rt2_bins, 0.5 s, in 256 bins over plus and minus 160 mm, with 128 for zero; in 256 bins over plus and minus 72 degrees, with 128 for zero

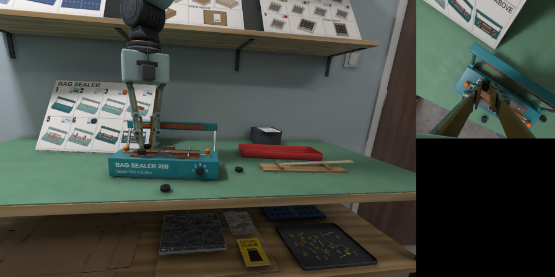R 642 -487 96, 0 0 -100, -95 -31 -1, 22. Base. Camera 540 101 237, -14 -96 -23, -99 13 4

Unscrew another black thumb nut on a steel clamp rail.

0 128 128 128 128 128 205 231 128 128 128
